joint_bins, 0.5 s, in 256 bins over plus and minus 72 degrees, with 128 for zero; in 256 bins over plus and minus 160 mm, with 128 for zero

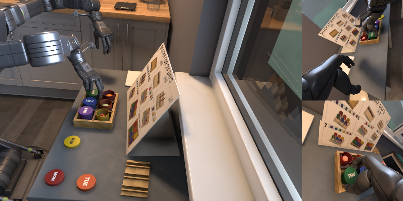R joints 112 0 -108 98 73 -97 135, 471 31 58, 1 -1 -100, 79 -61 1, 54, tips 15 10 125, 24 79 125, 6 80 125, -10 43 56, -22 42 52. L joints 111 76 -94 107 108 -61 -22, 480 312 142, 0 0 -100, -64 77 -1, 64, tips 15 -7 124, 24 -86 125, 6 -86 125, -10 -40 66, -21 -39 59. Torso joints 178. Base. Camera 631 -865 641, 9 82 -56, 100 -5 8

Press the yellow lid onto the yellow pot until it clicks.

132 132 132 132 132 124 128 188 128 123 128 128 136 128 128 135 128 128 125 131 128 127 130 128 128 128 128 128 128 128 171 128 128 128 128 128 128 128 128 128 128 128 128 128 128 128 128 128 128 128
